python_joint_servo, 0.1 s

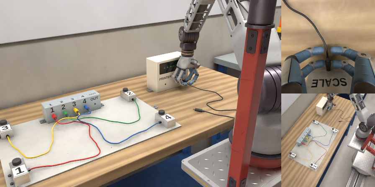R joints 21 39 100 1 39 -108, 820 -202 906, 4 0 -100, 6 100 0, 14, tips 18 -16 131, 18 13 130, -18 16 130, -18 -16 130. Torso joints 434. Camera -97 641 1398, 78 -49 -40, -54 -84 -3
arm.servo_j([0.360, 0.688, 1.744, 0.023, 0.673, -1.890])
arm.gripper.move(0.014)
arm.move_thumb(0.018, -0.016, 0.131)
arm.move_index(0.018, 0.013, 0.130)
arm.move_middle(-0.018, 0.016, 0.130)
arm.move_ring(-0.018, -0.016, 0.130)
torso.move(0.434)

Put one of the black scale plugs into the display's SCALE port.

arm.servo_j([0.360, 0.686, 1.746, 0.024, 0.670, -1.891])
arm.gripper.move(0.025)
arm.move_thumb(0.018, -0.020, 0.131)
arm.move_index(0.018, 0.020, 0.131)
arm.move_middle(-0.018, 0.020, 0.131)
arm.move_ring(-0.018, -0.020, 0.131)
